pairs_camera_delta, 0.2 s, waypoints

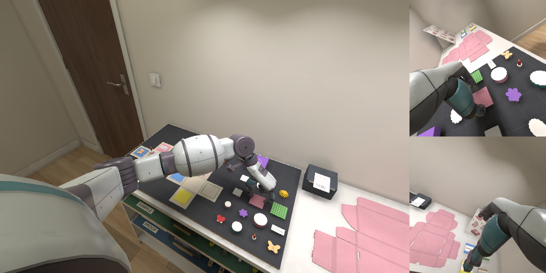R 695 112 165, 0 80 60, 63 -47 62, 119, tips 21 -14 152, 30 130 154, 6 130 155. L 227 254 789, 0 80 60, -87 -30 39, 25, tips 21 -26 153, 22 -90 155, 9 -54 93. Base. Head 39 37. Camera 723, 0 -80 -60

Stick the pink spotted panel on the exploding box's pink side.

R: position x=+0 y=+0 z=+0 thumb thumb_x=+0 thumb_y=+0 thumb_z=+0 | L: position x=+0 y=+4 z=+3 rotation rx=+0.0 ry=+0.1 rz=-0.1 grip=-1 thumb thumb_x=+0 thumb_y=+1 thumb_z=+0 index index_x=-1 index_y=+0 index_z=-1 middle middle_x=+0 middle_y=+0 middle_z=+0 | base forward=+0 left=+0 turn_left=+0.0
